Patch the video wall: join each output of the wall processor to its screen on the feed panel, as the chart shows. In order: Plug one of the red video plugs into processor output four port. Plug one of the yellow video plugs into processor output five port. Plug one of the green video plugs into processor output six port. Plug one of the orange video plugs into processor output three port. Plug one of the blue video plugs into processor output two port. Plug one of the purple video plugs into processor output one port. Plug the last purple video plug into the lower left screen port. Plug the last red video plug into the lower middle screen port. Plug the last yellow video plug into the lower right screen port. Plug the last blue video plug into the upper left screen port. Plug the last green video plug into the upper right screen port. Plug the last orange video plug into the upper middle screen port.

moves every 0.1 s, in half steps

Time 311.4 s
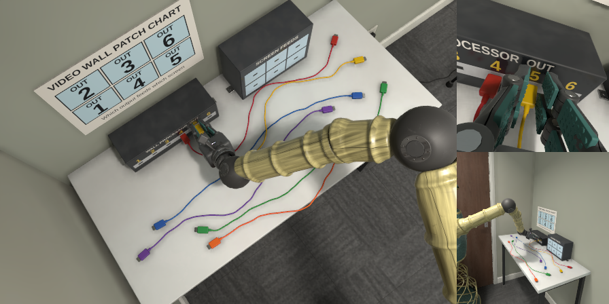C571 R457779362452549573583500556019e573668311

R503500499500500500500
hold
hold
R500500500500500500512
hold
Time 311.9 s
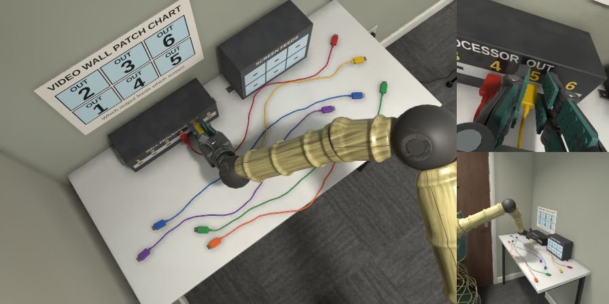C571 R457779362451549572583500556019e573668311

R501496498
R501494496
R502490492
R506488487501498498500
R511478480501496498500
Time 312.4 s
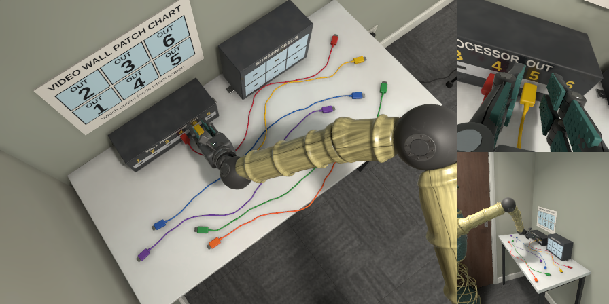C571 R458777360451549572583500556031e574667310

R516470470498492499515
R517470453498486499500
R514476437499480497500e536468493
R507488420499474496500e533474494
R503498408497468495500e536484499
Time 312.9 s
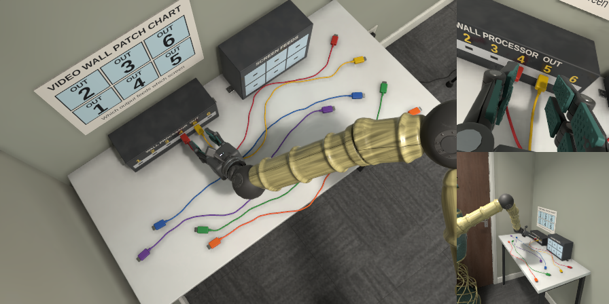C571 R461771348443551565575499566046e583659309

R503504402497464497500e537494504
R502508398497462497500
R499510394497460495500
R499508394497460495500
R500508397497460495500
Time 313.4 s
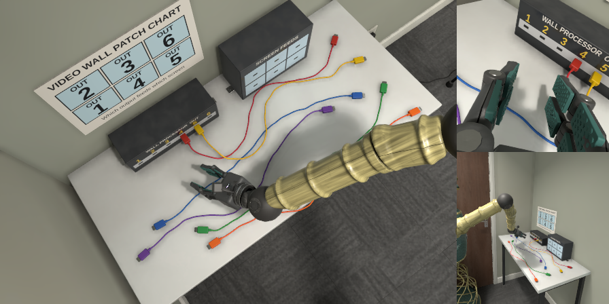C571 R462772318426555539546498589046e592659310

R500510397497460495500e515504507
R499512401495462496500e508506507
R499516407495466496500e505514510
R501518425497472497500
R502518442499478497500
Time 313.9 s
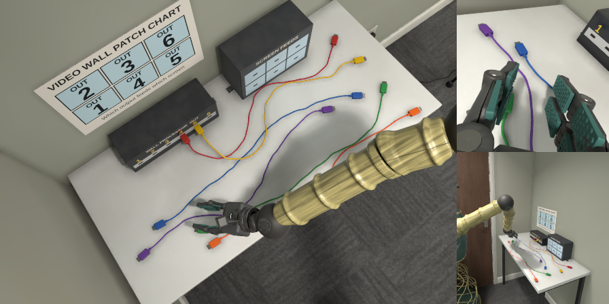C571 R462775295420558515518500598046e594661312

R500516462499486497500
R499512479498492499500
R501508492
R501504498
hold
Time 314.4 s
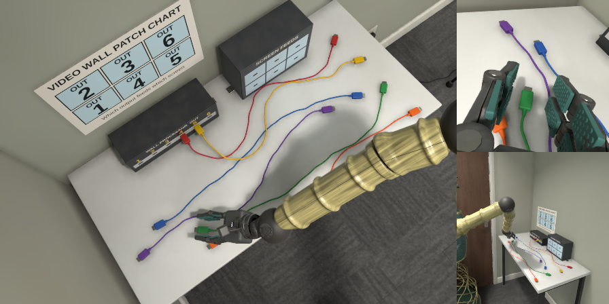C571 R463779288419559507509501600046e593664314

hold
hold
hold
R500504500501500503481
R500510500502498507500
